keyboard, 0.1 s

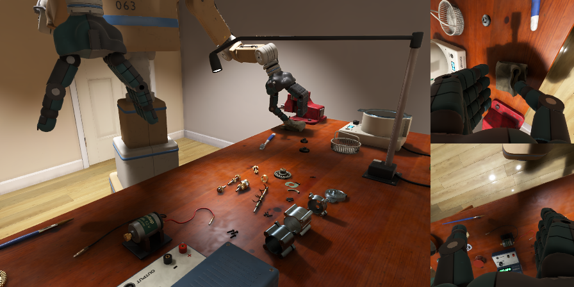R -233 126 541, 0 100 0, 87 0 48, 156, tips 0 -96 181, 43 93 184, 14 93 184, -14 93 184, -43 93 184. L 325 261 1129, 43 88 -22, -77 48 42, 54, tips 0 42 181, 43 -39 184, 14 -39 184, -14 -39 184, -43 -39 184. Camera 1094, 0 33 94, 100 0 0

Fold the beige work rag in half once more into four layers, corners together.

L> f1 x11
